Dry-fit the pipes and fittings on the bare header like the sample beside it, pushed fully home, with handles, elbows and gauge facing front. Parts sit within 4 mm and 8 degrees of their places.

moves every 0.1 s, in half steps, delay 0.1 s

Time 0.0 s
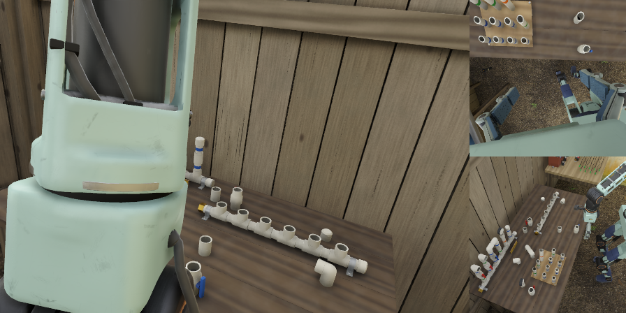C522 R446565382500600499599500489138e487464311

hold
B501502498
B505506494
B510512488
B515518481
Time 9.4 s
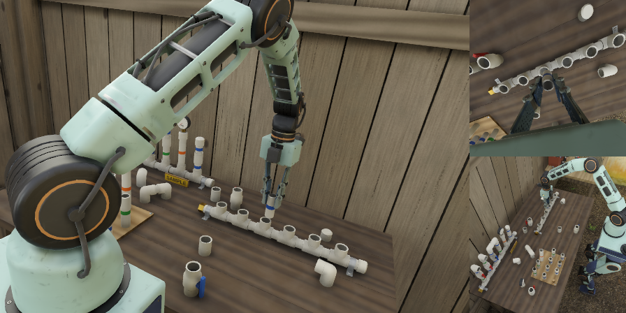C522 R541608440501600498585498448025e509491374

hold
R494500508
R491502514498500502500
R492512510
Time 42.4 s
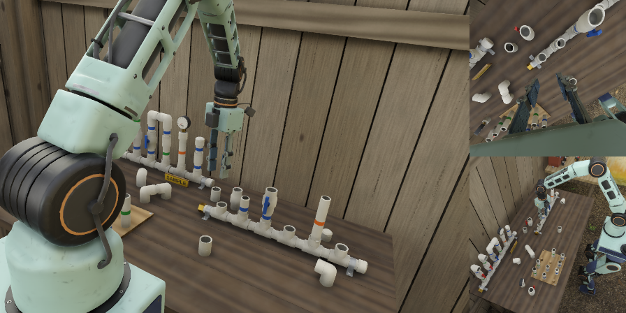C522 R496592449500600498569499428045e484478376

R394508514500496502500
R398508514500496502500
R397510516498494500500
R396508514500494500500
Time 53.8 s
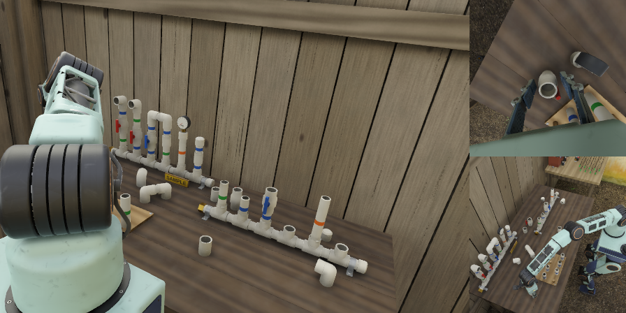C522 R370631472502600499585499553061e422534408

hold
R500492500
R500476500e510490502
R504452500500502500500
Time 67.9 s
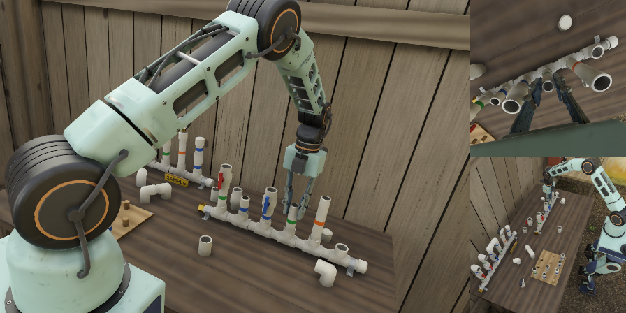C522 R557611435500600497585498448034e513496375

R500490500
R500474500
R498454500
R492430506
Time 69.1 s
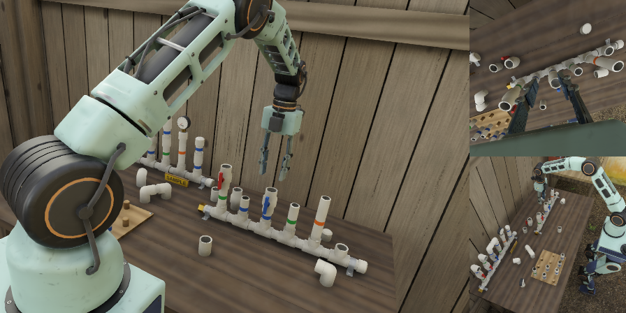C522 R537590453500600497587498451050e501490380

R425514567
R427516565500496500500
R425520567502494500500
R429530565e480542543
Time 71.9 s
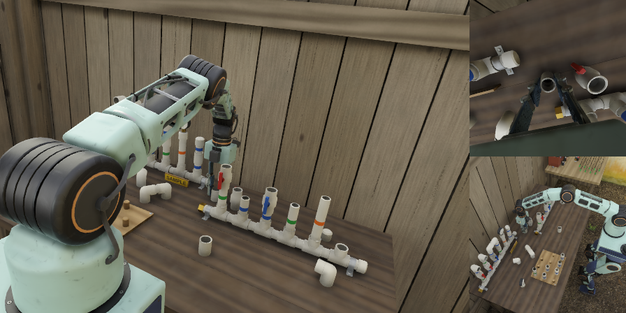C522 R499633488500600498592499460033e487527410

R504448496
R516424489500502500500
R527408479
R545410468498504500500
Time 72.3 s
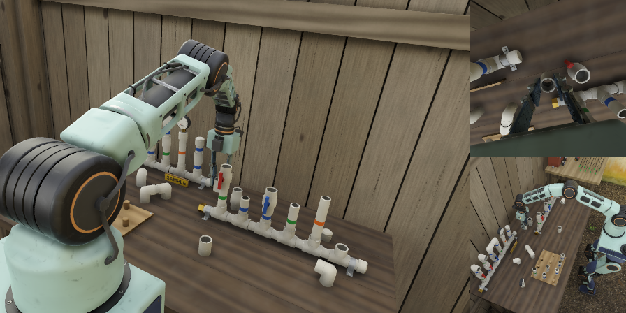C522 R501620486500600498591499459032e487519407

R563420463498506500500
R579438467
R591446470498504500500
R595460476498506500500
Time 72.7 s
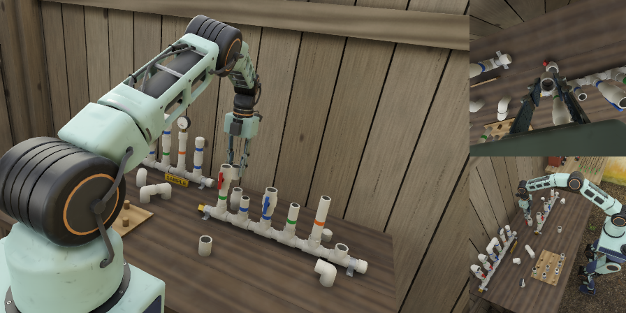C522 R516604479500600498590499457032e493508399

R601468480
R601474472500504500500
R596476460500506498500
R586478440500506498500
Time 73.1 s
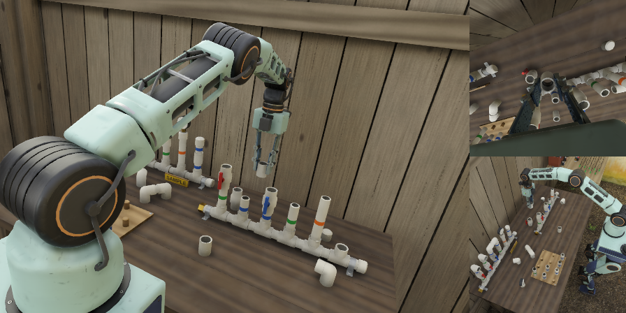C522 R537596473500600497588499453032e501510396

R571478423e536454444
R552480410500504500500
R540482402500506500500
R530488399
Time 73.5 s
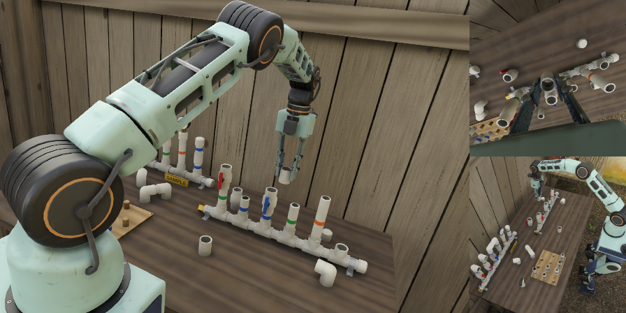C522 R552592455500600498587499450032e509501385

R524494405498502500500
R517504425498502500500
R510512454
R505516480
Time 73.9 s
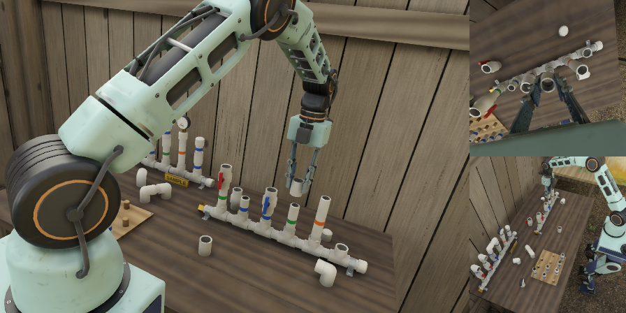C522 R556592436500600498586499448032e509489372

R502514494
R500508500
hold
hold
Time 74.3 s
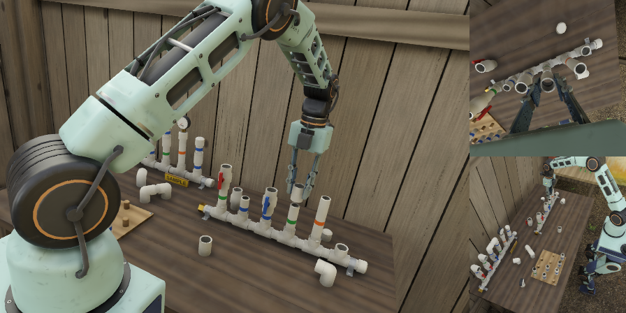C522 R557594435500600497586499448032e510489371

hold
R500512502
R500522504502500500500
R500528502
R500526500
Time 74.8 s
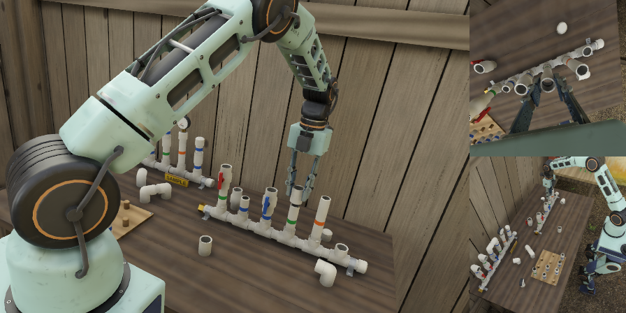C522 R557597435500600498586499448032e510490371

R500528500
R500526500
R500522500
R500514500
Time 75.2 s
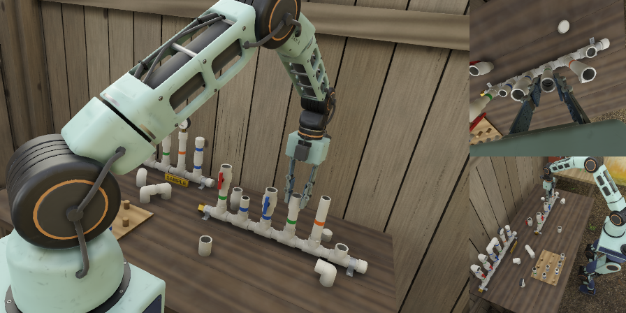C522 R557603435500600498586499448032e512492372

R500508500
hold
hold
hold
R500504500500500500516
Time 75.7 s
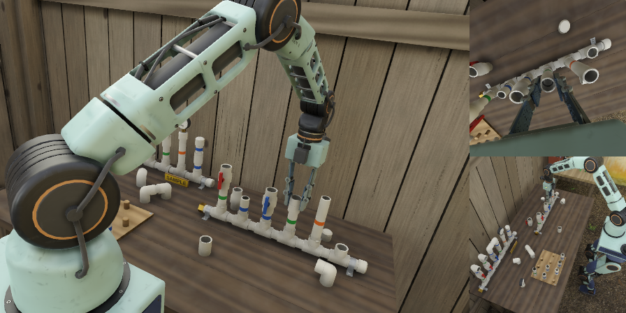C522 R557604435500600498586499448032e512493373

R500502500
R500500500
R500494498
R500490498
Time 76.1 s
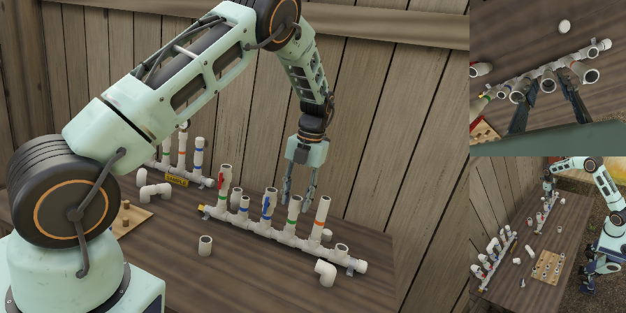C522 R557604435500600498586499449048e512493373

R500472500
R498454500
R486448499
R468454497
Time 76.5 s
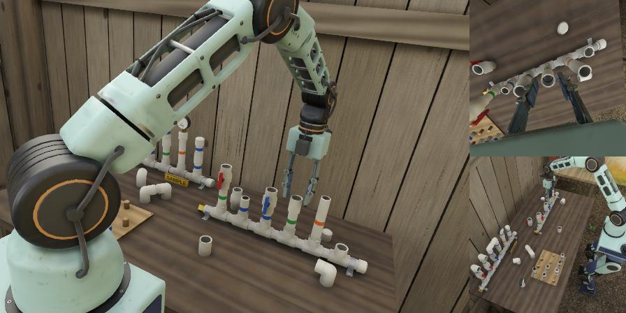C522 R556597435500600499586499448048e510490371

R436470497
R410486492
R396496490500498500500
R394502490500496500500
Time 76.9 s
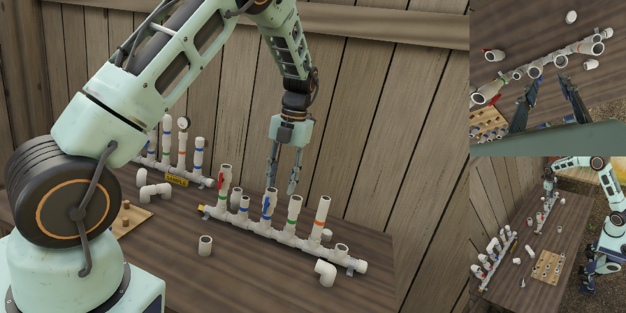C522 R541591434501600499586499449048e502482368

R394504490
R392504490498496502500
R392504490
R394504490500498502500e463480485
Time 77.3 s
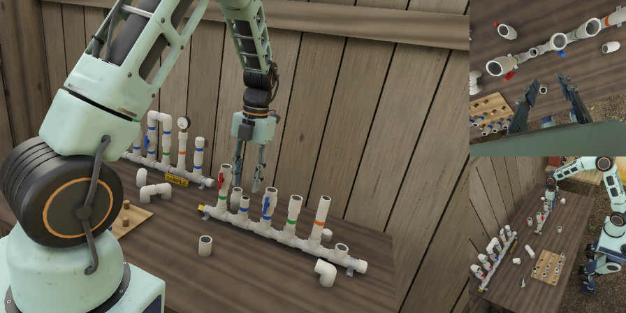C522 R517592432501600498587498451048e490474365

R396504490500496502500
R393504488
R392504490
R392502490500496500500
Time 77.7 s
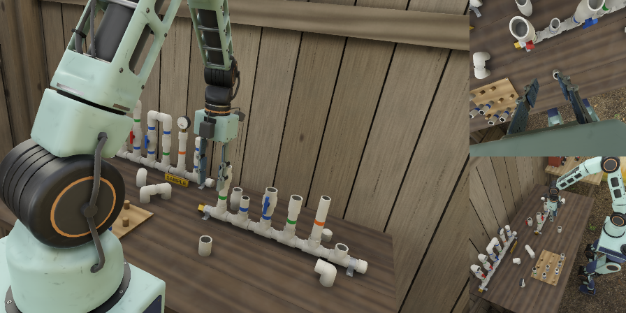C522 R493593429501600499588499453048e481469362

R392502490
R394504490498496502500
R394504490
R392504490500498502500
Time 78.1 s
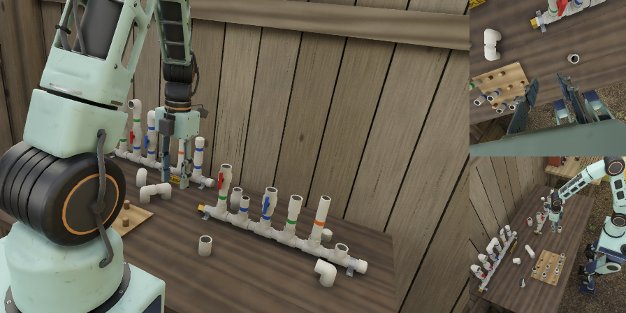C522 R469594427501600498589498455048e473467361

R394504490500496502500
R394504490
R394506490
R394508490500496500500
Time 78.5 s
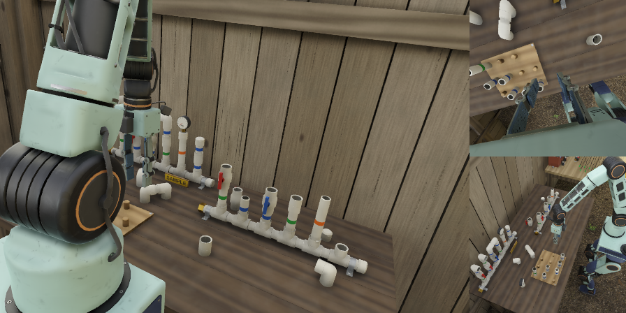C522 R446594425501600498590498457048e465467362

R396516490
R402530490500496502500
R416552491
R434566495
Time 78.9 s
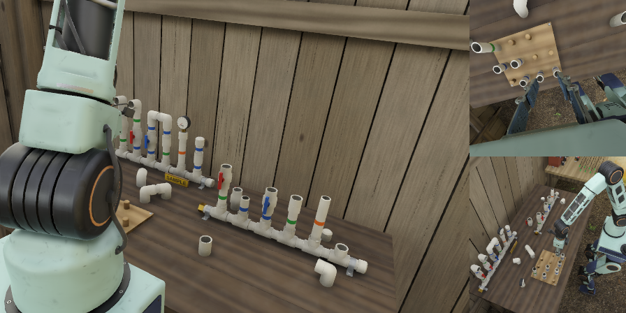C522 R424600423501600498591498460048e458469368

R460564498
R484550499
R498530500e503516522
R500516500e507510514
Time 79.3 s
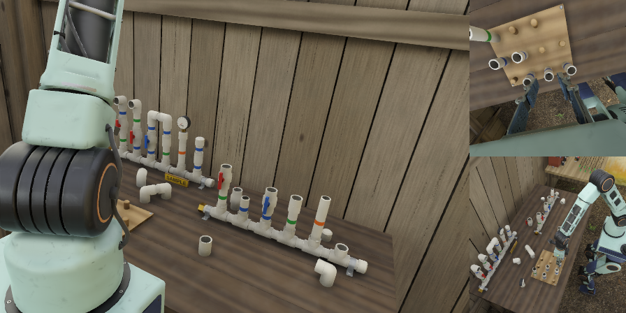C522 R416612423501600498591498459048e452475378

R502506500e502504504
hold
hold
hold
R502514498498500500500
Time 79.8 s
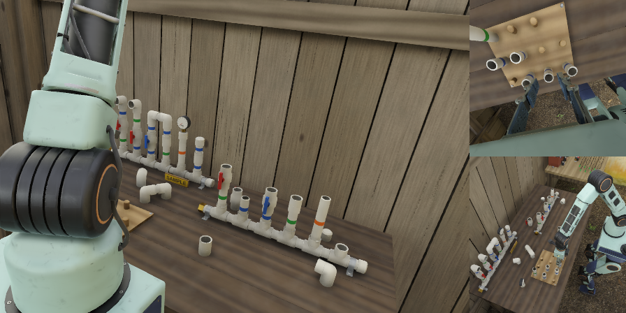C522 R416613422501600498591498460048e453477380

R504530494
R502546496
R500548498500498500500
R500536500
